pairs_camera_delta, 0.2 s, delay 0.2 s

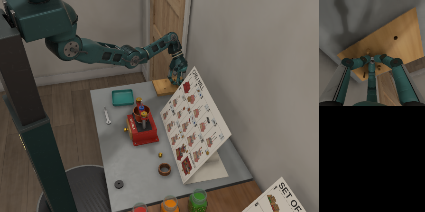R 98 -130 1627, -3 74 67, -70 -49 52, 9, tips 0 -12 152, 12 7 152, -10 6 152. Base. Camera 1025, 3 -74 -67

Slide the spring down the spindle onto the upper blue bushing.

position x=+11 y=-14 z=-39 rotation rx=+0.0 ry=+1.6 rz=+1.4 grip=-9 thumb thumb_x=+0 thumb_y=+6 thumb_z=-3 index index_x=-8 index_y=-5 index_z=-5 middle middle_x=+8 middle_y=-4 middle_z=-5 | base forward=+0 left=+0 turn_left=+0.0
